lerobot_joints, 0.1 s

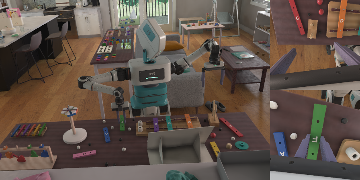R joints 100 74 -108 137 -94 83 -113, 307 -281 785, 0 0 -100, 8 100 0, 32. L joints -8 125 26 98 127 -98 21, 375 399 1050, 0 0 -100, 0 -100 0, 128. Torso joints 248. Base. Camera 1867 -320 1830, -89 9 -45, 14 99 -7
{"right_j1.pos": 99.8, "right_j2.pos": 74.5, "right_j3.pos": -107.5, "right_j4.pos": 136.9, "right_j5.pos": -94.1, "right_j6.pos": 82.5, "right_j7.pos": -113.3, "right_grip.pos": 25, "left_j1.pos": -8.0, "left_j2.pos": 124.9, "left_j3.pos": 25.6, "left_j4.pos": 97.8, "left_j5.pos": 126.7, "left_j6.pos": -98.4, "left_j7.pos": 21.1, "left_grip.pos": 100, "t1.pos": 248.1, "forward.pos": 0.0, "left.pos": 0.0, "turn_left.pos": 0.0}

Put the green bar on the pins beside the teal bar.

{"right_j1.pos": 103.1, "right_j2.pos": 68.0, "right_j3.pos": -102.8, "right_j4.pos": 135.9, "right_j5.pos": -87.0, "right_j6.pos": 86.1, "right_j7.pos": -107.9, "right_grip.pos": 0, "left_j1.pos": -8.1, "left_j2.pos": 124.9, "left_j3.pos": 25.6, "left_j4.pos": 97.8, "left_j5.pos": 126.7, "left_j6.pos": -98.3, "left_j7.pos": 21.1, "left_grip.pos": 100, "t1.pos": 248.1, "forward.pos": 0.0, "left.pos": 0.0, "turn_left.pos": 0.0}
